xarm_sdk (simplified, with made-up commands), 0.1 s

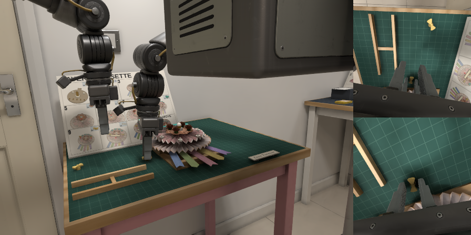R 455 123 23, 1 10 -99, 99 -16 -1, 26. L 452 235 122, 0 0 -100, 99 -17 0, 26. Base. Camera -167 301 279, 89 -41 -22, -43 -90 -5
right.set_servo_cartesian([454.7, 122.9, 22.8, -179.7, -5.9, 80.5])
right.set_gripper_position(200)
left.set_servo_cartesian([452.4, 235.5, 122.5, -180.0, 0.1, 80.2])
left.set_gripper_position(204)
base.move(0.0, 0.0, 0.0)

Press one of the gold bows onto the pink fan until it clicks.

right.set_servo_cartesian([455.3, 123.0, 15.6, -179.8, -6.0, 80.4])
left.set_servo_cartesian([452.2, 235.7, 122.8, -180.0, 0.1, 80.2])
base.move(0.1, 0.0, 0.0)
